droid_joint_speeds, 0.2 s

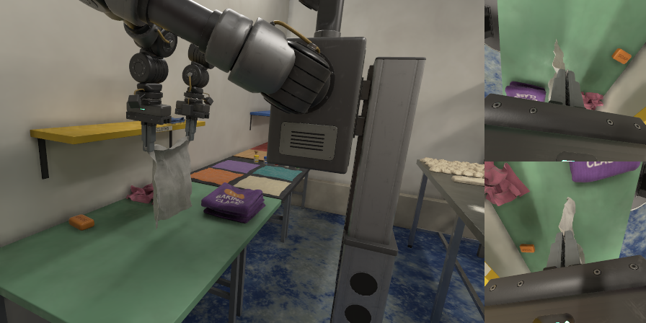R joints 114 13 -106 108 -70 15 92, 491 -75 312, 6 5 -100, -100 -5 -7, 3. L joints 117 25 -110 117 -69 14 95, 479 157 312, 7 -5 -100, 100 6 7, 3. Torso joints 776. Base. Camera -41 779 467, 35 -91 -23, -93 -37 6

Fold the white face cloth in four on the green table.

[-0.12, -0.33, -0.02, -0.43, -0.01, 0.01, 0.01, 1.00, -0.09, 0.24, -0.14, -0.25, 0.00, -0.03, -0.62, 0.99, 0.000, 0.000, 0.000, 0.00]
